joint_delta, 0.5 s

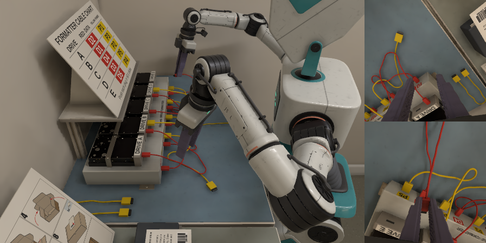R joints 114 43 -100 76 106 -86 -3, 579 -254 131, 20 15 -97, -60 80 0, 14. L joints 152 70 -114 115 116 -100 30, 377 321 211, 25 -7 -97, 26 97 0, 44. Torso joints 245. Base. Camera 217 867 722, 24 -77 -60, -96 -29 -1

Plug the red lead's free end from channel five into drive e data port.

R448360488335453539668486 B500500500
